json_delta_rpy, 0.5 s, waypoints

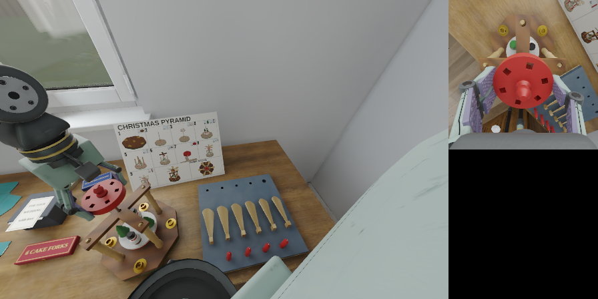R 540 83 275, -1 -1 -100, 49 -87 0, 80. Base. Head -35 43. Camera 224 -47 597, 60 -42 -68, -57 -82 0

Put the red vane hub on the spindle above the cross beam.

{"arm": {"position": {"x": 0.0, "y": 0.0, "z": -11.9}, "grip": 0.61}, "base": {"forward": -0.1, "left": 0.0, "turn_left": 0.0}}
